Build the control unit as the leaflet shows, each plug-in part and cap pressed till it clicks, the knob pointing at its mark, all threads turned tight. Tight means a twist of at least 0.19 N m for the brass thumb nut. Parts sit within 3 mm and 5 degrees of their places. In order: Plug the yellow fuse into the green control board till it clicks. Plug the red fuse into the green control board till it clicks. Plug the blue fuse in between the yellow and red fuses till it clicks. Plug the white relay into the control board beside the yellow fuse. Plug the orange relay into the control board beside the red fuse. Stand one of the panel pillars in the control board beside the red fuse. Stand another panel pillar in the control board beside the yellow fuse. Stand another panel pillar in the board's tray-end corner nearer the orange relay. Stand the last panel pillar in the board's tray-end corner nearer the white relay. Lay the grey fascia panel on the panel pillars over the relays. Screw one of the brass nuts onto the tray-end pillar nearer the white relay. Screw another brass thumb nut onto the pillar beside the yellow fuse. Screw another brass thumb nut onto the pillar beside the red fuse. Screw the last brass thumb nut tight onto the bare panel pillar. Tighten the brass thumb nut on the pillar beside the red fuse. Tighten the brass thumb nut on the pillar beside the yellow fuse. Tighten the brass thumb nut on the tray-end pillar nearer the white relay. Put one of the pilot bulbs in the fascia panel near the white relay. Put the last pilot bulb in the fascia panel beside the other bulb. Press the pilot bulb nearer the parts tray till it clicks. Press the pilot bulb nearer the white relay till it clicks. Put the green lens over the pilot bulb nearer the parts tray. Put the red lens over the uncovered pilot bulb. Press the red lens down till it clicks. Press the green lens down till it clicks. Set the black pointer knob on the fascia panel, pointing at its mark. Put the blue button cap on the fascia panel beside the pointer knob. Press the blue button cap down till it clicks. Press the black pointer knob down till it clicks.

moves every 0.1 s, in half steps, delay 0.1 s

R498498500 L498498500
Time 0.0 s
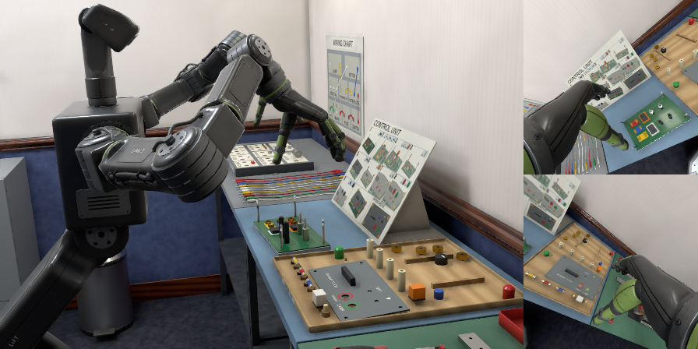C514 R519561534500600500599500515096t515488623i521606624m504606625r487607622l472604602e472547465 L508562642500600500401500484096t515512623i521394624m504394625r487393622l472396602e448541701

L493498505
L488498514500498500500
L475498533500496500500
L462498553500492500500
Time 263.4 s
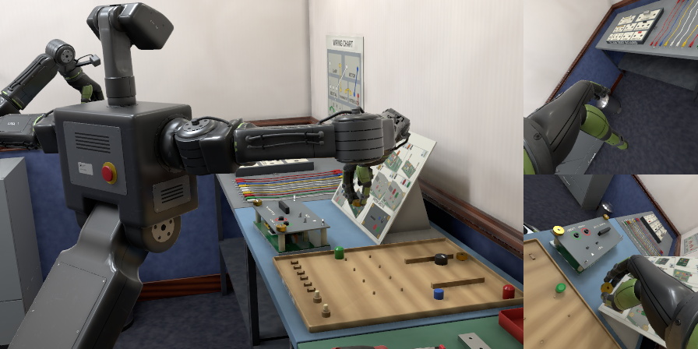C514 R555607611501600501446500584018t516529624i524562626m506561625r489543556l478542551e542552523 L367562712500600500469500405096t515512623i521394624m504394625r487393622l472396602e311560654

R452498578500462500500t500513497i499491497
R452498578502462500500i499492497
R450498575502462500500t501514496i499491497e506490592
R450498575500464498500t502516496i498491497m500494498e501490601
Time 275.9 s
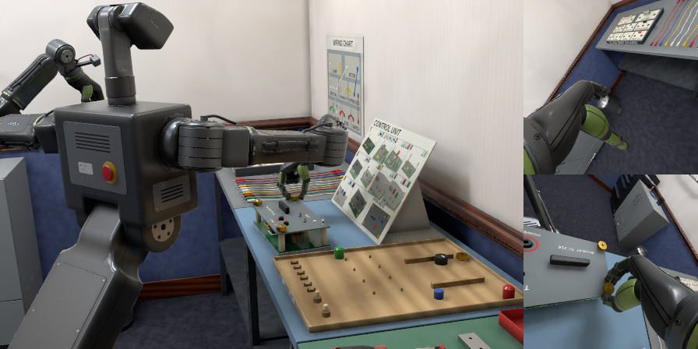C514 R518620670500600501404500530023t515526624i523564625m506564626r490540566l479539560e535570591 L367562712500600500469500405096t515512623i521394624m504394625r487393622l472396602e311561654

Rm500500501
R500498498t500502499i500501500m500499499
Rt501509498i500499499m500496498r500500498l500501499
Rt501515496i499496498m500493497r500500497l500500497
Rt501514496i499494498m500493497
R500498498500504500500t501512497m499493497r500500497l501500497
R498498498500526500500r500500497l501501497
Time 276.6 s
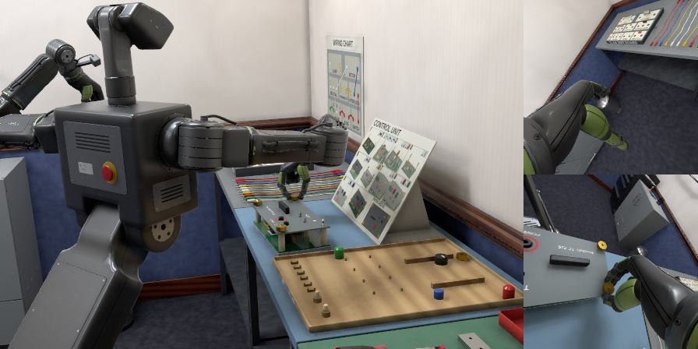C514 R518620670500600501404500530019t515529623i523563625m507563625r490540564l479539557e534570592 L367562712500600499469500405096t515512623i521394624m504394625r487393622l472396602e311561654

R500498498500550500500
R501500496500574500500t501510498i500497500m500495499r500500497l500500498e534492434
R501500496500590498500l500500498
R501500496502588498500i499496499r500501497l500500498
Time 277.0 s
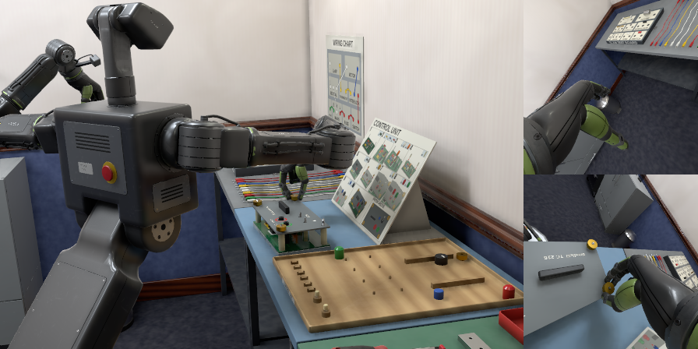C514 R518620670500600501420500560018t515529624i523563625m506563625r490540561l479540554e539569583 L367562712500600500469500405096t515512623i521394624m504394625r487393622l472396602e311561654

R500502498502580500500t501511497i499494498m500492497r500501497l500501498e518468458
R502502498500574500500t501513496
R503502496500572500500t502514496i499493498r500501498l500501499e506480485
R503502496500572500500m500492497l500501499 Le500496498
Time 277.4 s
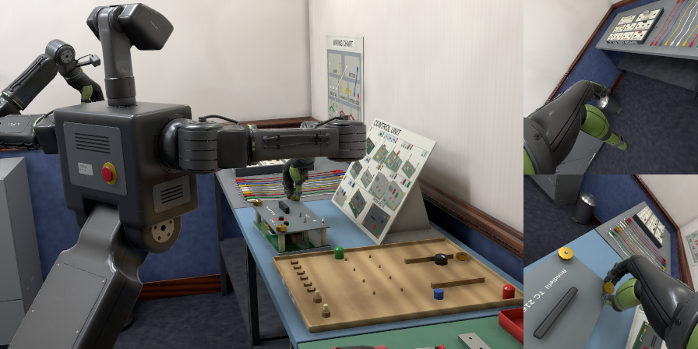C514 R517620670500600501468499595018t515530624i524563625m506563625r490541557l479540552e543563574 L367562712500600499469499405096t515512623i521394624m504394625r487393622l472396602e311561654

R503502496500574500500r499501499e497502508
R503502496500582500500
R503500496500590500500
R502500498500596500500t501513496r500502499
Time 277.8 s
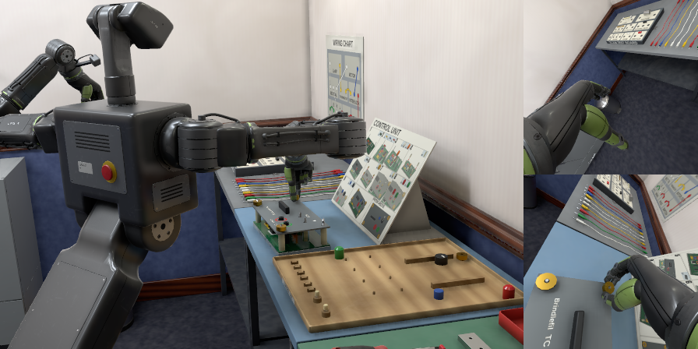C514 R517620670500600502522498598018t515530624i524563625m506563625r490542556l478541551e543562575 L367562712500600500469500405096t515512623i521394624m504394625r487393622l472396602e311561654

R502500498500600498500e469506570
R503500496500604498500
R503498496500604500500
R503498496500604500500t500512497i499494498e445514581
